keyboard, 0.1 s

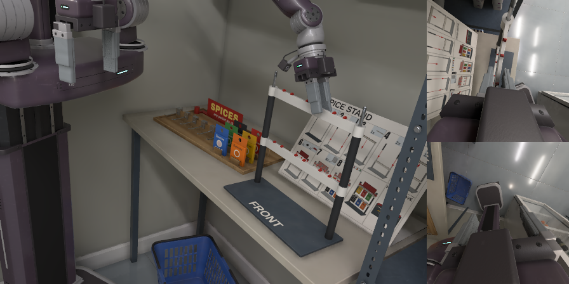R -202 183 673, 1 100 0, -47 1 -88, 94. L 295 282 889, 25 87 -43, -85 -1 -52, 22. Base. Camera 601, 4 41 91, 99 -10 0

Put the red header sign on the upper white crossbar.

L> d1 r12 w1
